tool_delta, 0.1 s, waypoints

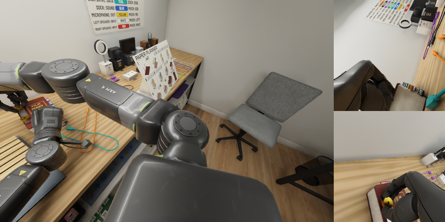R -568 389 330, -1 100 0, -15 0 99, 16, tips 12 31 124, 24 60 125, 6 64 126, -10 40 59, -21 39 54. L -432 401 311, -73 49 47, -3 67 -74, 0, tips 21 -44 80, 17 -48 125, 6 -44 75, -10 -40 66, -22 -39 60. Base. Head -77 44. Camera 473, 9 71 70, 99 -13 0

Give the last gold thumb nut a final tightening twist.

R500499502500500511485t506511497i500497499m499491497r500501498l500501498 L503507507497501499500t499500500i504515493m500500501r500500502l500500500 B500500500 E501500
